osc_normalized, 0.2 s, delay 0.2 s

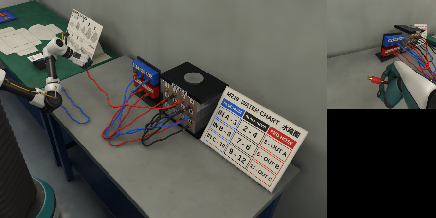R 448 -512 1037, 44 -5 -89, -11 -99 0, 0, tips 15 36 106, 19 55 108, 6 45 63, -10 43 56, -22 42 51. Base. Camera -1094 -1069 2010, 77 5 -64, 7 -100 1

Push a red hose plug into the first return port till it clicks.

[-0.027, -0.255, -0.108, -0.004, -0.010, -0.141, 1.00, 0.001, -0.005, -0.001, 0.000, 0.000, 0.000, 0.000, 0.000, 0.000, 0.000, 0.000, 0.000, 0.000, 0.000, 0.000, 0.000, 0.000, 0.000]
